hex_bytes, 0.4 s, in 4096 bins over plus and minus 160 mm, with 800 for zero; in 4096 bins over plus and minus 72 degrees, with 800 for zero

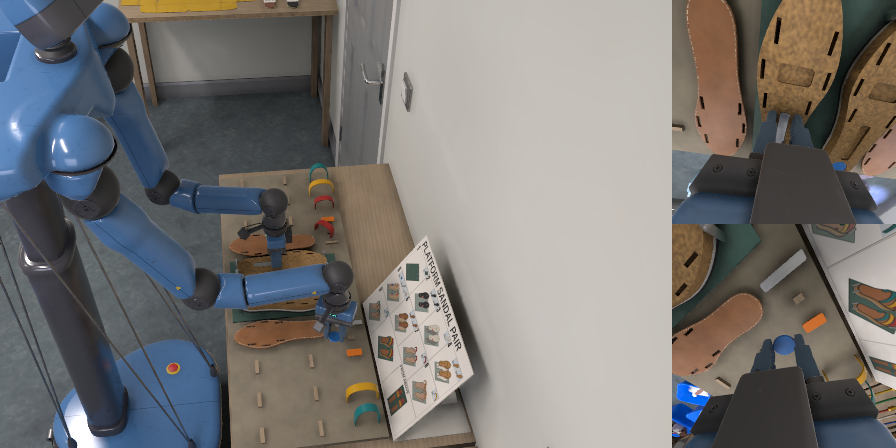R 52 1443 1054, 1 100 0, 96 -1 -29, 30. L -116 1461 1322, 0 100 0, 15 0 -99, 23. Base. Camera 1526, 3 70 71, 100 -4 0

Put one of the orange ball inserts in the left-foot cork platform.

A653B578A7FF7FB746FFD9AA633762800800800A17800800800
